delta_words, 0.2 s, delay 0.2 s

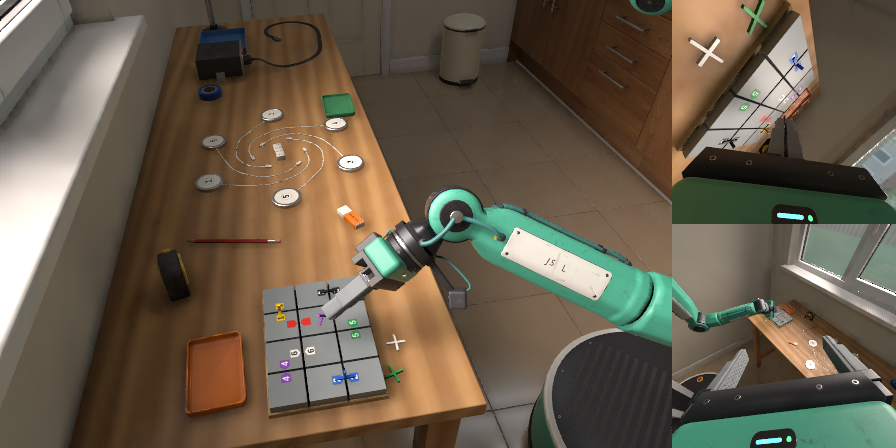R 323 140 979, -55 43 -72, -83 -30 46, 110. L -28 538 446, -78 57 -27, -34 -74 -58, 2. Camera 612, -3 65 76, 100 5 0

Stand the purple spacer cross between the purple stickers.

R right 0 L left 40 down 4 near 44 tipaway 38 ccw 25 tipright 4 close 2
